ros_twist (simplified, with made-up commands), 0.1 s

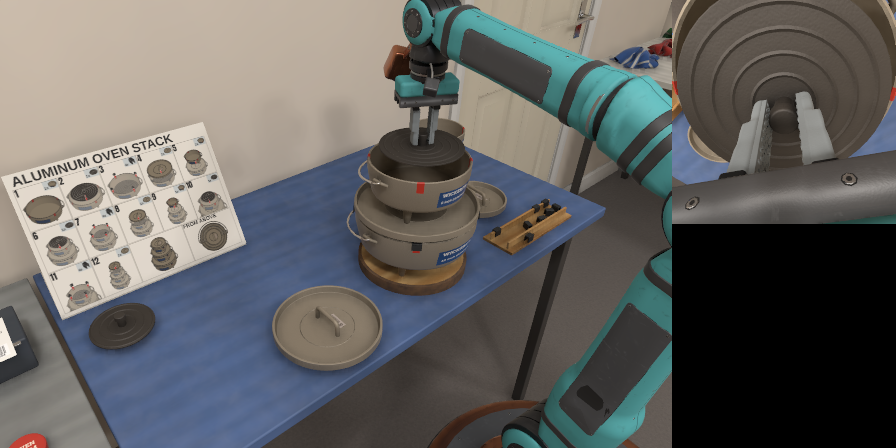R 431 -225 308, 0 0 -100, 82 57 0, 21. Camera 154 708 762, 37 -74 -57, -90 -44 -1

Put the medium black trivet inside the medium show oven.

twist: {linear: {x: 0.009, y: 0.001, z: -0.089}, angular: {x: 0.00, y: 0.00, z: 0.00}}
gripper: {position: 0.000}
